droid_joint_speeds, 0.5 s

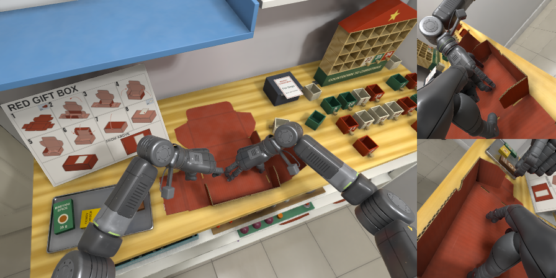R joints 60 27 -57 69 91 -74 -62, 532 -106 15, 2 3 -100, 1 100 3, 96, tips 15 -12 122, 24 106 124, 6 107 125, -10 40 66, -22 39 60. L joints 64 25 -55 79 91 -76 -54, 513 44 95, 9 -9 -99, 9 99 -8, 29, tips 16 -17 114, 16 -78 114, 6 -44 73, -10 -40 65, -21 -39 59. Torso joints 315. Base. Camera 188 117 795, 55 -14 -83, -22 -97 2

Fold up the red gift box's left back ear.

[0.00, 0.00, 0.00, 0.00, 0.00, 0.00, 0.00, 0.07, 0.000, 0.000, 0.000, 0.000, 0.000, 0.000, 0.000, 0.000, 0.000, 0.000, 0.000, 0.000, 0.000, 0.000, 0.000, -0.07, 0.10, 0.04, 0.08, -0.28, 0.32, 0.34, 0.68, 0.001, 0.001, -0.011, 0.000, -0.002, -0.008, 0.000, -0.001, 0.001, 0.000, 0.000, 0.002, -0.001, 0.000, 0.000, 0.000, 0.000, 0.000, 0.000]
